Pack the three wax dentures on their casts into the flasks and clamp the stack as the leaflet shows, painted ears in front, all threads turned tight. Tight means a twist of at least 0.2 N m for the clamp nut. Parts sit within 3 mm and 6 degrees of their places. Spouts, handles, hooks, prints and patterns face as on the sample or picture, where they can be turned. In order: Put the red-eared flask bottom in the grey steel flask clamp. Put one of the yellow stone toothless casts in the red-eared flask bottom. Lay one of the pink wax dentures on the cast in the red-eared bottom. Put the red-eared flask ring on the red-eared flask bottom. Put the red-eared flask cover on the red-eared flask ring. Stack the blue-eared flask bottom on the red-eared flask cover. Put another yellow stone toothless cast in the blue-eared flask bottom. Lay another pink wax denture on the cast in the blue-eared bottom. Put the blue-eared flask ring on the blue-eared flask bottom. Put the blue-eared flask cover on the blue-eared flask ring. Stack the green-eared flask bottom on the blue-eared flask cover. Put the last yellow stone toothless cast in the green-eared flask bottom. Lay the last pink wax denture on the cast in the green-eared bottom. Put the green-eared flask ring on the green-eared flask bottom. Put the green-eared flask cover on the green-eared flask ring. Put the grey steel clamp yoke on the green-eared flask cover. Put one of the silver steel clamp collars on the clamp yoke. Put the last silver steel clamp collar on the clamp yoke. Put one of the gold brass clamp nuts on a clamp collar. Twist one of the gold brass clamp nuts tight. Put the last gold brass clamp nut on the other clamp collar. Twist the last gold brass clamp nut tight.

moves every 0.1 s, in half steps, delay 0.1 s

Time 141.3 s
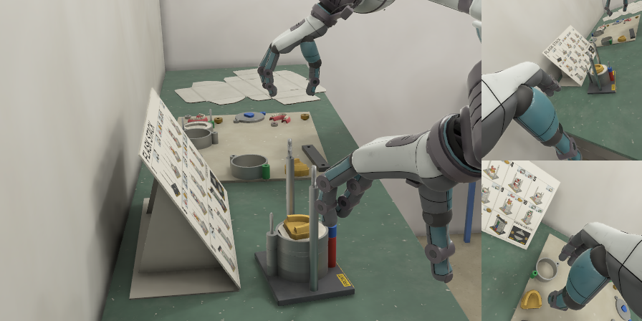C521 R528600627497600500400497506067t521514653i530601655m505601654e621549718 L541590420497597523568519429119t522514652i530370654m506370654e669547378

R503524612500490500500
R505522612500488500500
R505524612502488500500e593540503
R505524612502490500500e580544500
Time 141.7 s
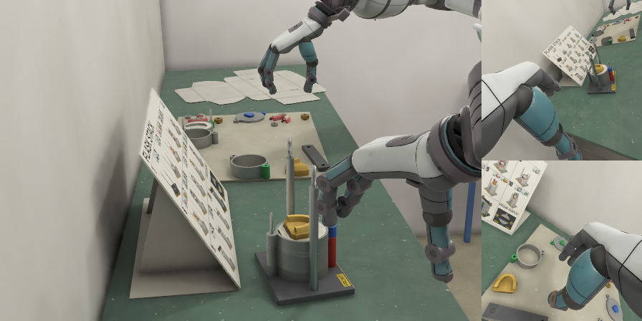C521 R529605651497600500400497498067t521514653i530601655m505601654e645559722 L541590420497597523568519429119t522514652i530370654m506370654e669547378

R503522612500490502500e572536497
R503524612500490502500e566526496
R505524612500490500500e554520495
R503524612500488500500e546518496
